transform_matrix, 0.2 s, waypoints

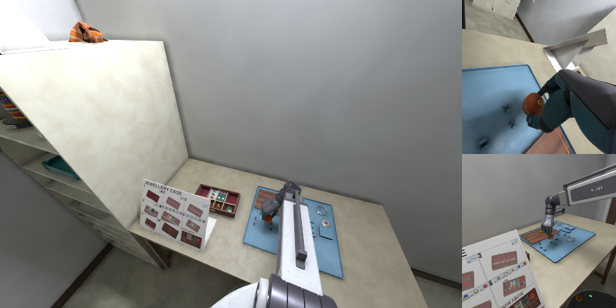R 453 -155 85, 0 0 -100, -1 100 0, 22, tips 15 16 122, 15 73 123, 7 33 70, -7 29 64, -17 31 57. Base. Camera 37 151 934, 76 -17 -63, -22 -98 0
matrix: -1.000 -0.013 0.005 0.453 -0.013 1.000 -0.003 -0.155 -0.005 -0.003 -1.000 0.085; gripper: 0.022; thumb: 0.015 0.016 0.122; index: 0.015 0.073 0.123; middle: 0.007 0.033 0.070; ring: -0.007 0.029 0.064; little: -0.017 0.031 0.057
base: 0.000 0.000 0.000

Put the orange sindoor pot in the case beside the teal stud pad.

matrix: -1.000 -0.012 0.001 0.512 -0.012 1.000 -0.005 -0.106 -0.001 -0.005 -1.000 0.095; gripper: 0.006; thumb: 0.016 0.034 0.118; index: 0.017 0.056 0.120; middle: 0.007 0.032 0.070; ring: -0.008 0.028 0.064; little: -0.016 0.031 0.057
